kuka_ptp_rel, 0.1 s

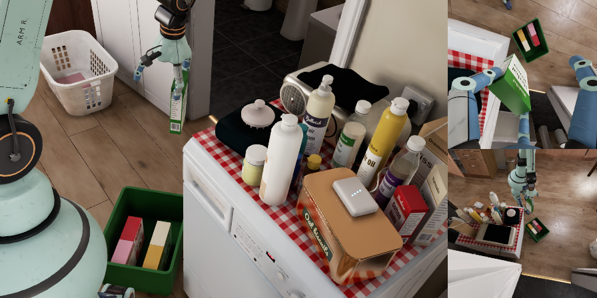R joints 32 18 110 12 46 -69, 387 -221 994, 5 7 -100, 87 49 7, 112, tips 0 -48 148, 76 44 142, -46 32 148. Torso joints 286. Camera -497 -405 1629, 72 2 -69, 10 -99 7

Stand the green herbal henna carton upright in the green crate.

PTP_REL {A1 -1.55, A2 2.05, A3 0.98, A4 0.56, A5 -3.21, A6 0.66}
GRIP(96.5)
